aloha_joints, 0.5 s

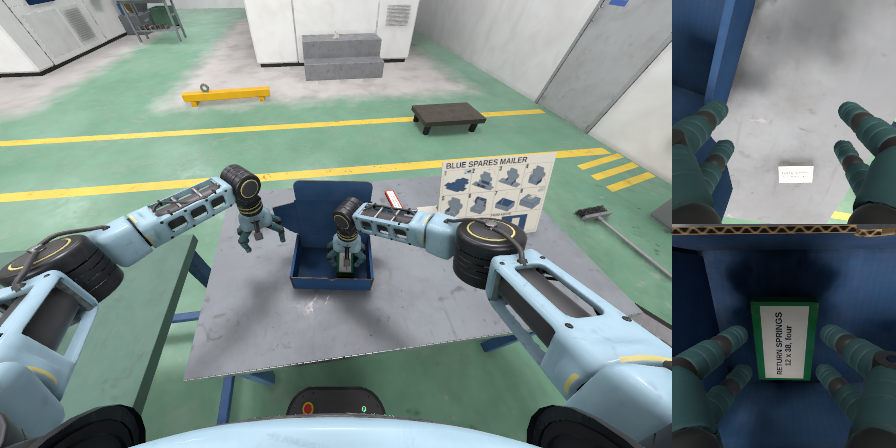R joints 70 7 -100 57 79 -69 -35, 519 -30 62, 0 0 -100, 3 100 0, 56, tips 19 -36 131, 19 36 131, -19 36 131, -19 -36 131. L joints 65 40 -75 81 71 -85 -29, 534 220 151, 0 0 -100, -36 93 0, 85, tips 19 50 131, 19 -51 131, -19 -52 131, -19 52 132. Torso joints 811. Base. Head 0 50. Camera 132 2 706, 64 0 -77, 0 -100 0
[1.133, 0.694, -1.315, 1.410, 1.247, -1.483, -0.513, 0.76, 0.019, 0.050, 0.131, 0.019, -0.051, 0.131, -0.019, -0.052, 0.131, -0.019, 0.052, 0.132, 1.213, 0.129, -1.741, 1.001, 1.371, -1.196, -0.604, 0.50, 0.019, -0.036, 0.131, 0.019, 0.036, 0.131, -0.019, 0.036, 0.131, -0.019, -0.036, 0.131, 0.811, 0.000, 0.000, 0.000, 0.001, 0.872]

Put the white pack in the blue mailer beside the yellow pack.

[1.049, 0.800, -1.274, 1.482, 1.219, -1.454, 0.187, 0.56, 0.019, 0.042, 0.131, 0.019, -0.042, 0.131, -0.019, -0.041, 0.131, -0.019, 0.042, 0.131, 1.398, 0.458, -1.654, 1.434, 1.437, -1.387, -0.550, 0.61, 0.019, -0.042, 0.131, 0.019, 0.043, 0.131, -0.019, 0.043, 0.131, -0.019, -0.042, 0.131, 0.811, 0.000, 0.000, 0.000, 0.002, 0.872]
